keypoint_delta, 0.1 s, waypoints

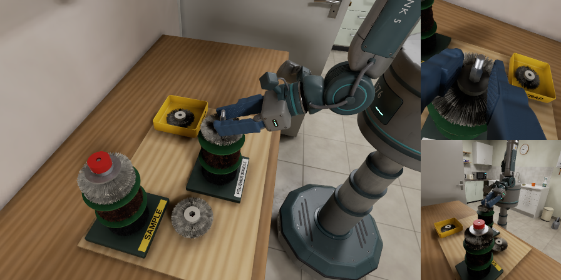R 34 369 414, -85 47 23, 25 -2 97, 33. Camera 1443, 1 74 67, 100 -1 0

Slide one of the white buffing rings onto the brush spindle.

R500512500502500506498500493
